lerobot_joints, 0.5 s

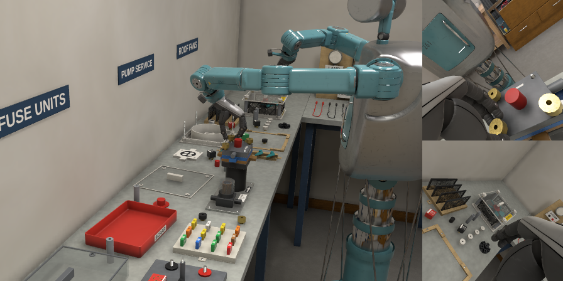R joints 111 62 -99 123 70 -115 129, 427 -361 270, 0 0 -100, 26 -97 0, 96, tips 15 -12 123, 24 105 124, 6 106 125. L joints 94 13 -99 40 122 -109 -134, 514 163 180, 0 0 -100, 96 27 0, 21, tips 15 -27 125, 24 -62 125, 7 -63 125. Torso joints 327. Base. Camera 166 1733 699, 25 -92 -32, -96 -27 4
{"right_j1.pos": 110.8, "right_j2.pos": 61.6, "right_j3.pos": -98.9, "right_j4.pos": 122.6, "right_j5.pos": 70.2, "right_j6.pos": -115.0, "right_j7.pos": 129.1, "right_grip.pos": 100, "right_thumb_x.pos": 15.1, "right_thumb_y.pos": -12.0, "right_thumb_z.pos": 123.1, "right_index_x.pos": 24.0, "right_index_y.pos": 105.4, "right_index_z.pos": 124.3, "right_middle_x.pos": 6.2, "right_middle_y.pos": 106.3, "right_middle_z.pos": 125.3, "left_j1.pos": 94.1, "left_j2.pos": 12.5, "left_j3.pos": -99.2, "left_j4.pos": 39.8, "left_j5.pos": 122.0, "left_j6.pos": -109.2, "left_j7.pos": -134.3, "left_grip.pos": 22, "left_thumb_x.pos": 15.3, "left_thumb_y.pos": -26.5, "left_thumb_z.pos": 124.6, "left_index_x.pos": 24.0, "left_index_y.pos": -62.1, "left_index_z.pos": 125.1, "left_middle_x.pos": 6.5, "left_middle_y.pos": -62.8, "left_middle_z.pos": 125.2, "t1.pos": 326.5, "forward.pos": 0.0, "left.pos": 0.0, "turn_left.pos": 0.0}

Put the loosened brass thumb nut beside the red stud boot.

{"right_j1.pos": 110.8, "right_j2.pos": 61.5, "right_j3.pos": -98.8, "right_j4.pos": 122.7, "right_j5.pos": 70.2, "right_j6.pos": -115.1, "right_j7.pos": 129.2, "right_grip.pos": 100, "right_thumb_x.pos": 15.1, "right_thumb_y.pos": -12.0, "right_thumb_z.pos": 123.1, "right_index_x.pos": 24.1, "right_index_y.pos": 105.5, "right_index_z.pos": 124.3, "right_middle_x.pos": 6.1, "right_middle_y.pos": 106.3, "right_middle_z.pos": 125.3, "left_j1.pos": 94.0, "left_j2.pos": 16.8, "left_j3.pos": -98.2, "left_j4.pos": 44.4, "left_j5.pos": 125.0, "left_j6.pos": -104.0, "left_j7.pos": -124.1, "left_grip.pos": 2, "left_thumb_x.pos": 16.3, "left_thumb_y.pos": -42.5, "left_thumb_z.pos": 120.3, "left_index_x.pos": 23.2, "left_index_y.pos": -57.5, "left_index_z.pos": 123.7, "left_middle_x.pos": 5.6, "left_middle_y.pos": -57.0, "left_middle_z.pos": 122.4, "t1.pos": 326.6, "forward.pos": 0.0, "left.pos": -0.1, "turn_left.pos": 0.0}
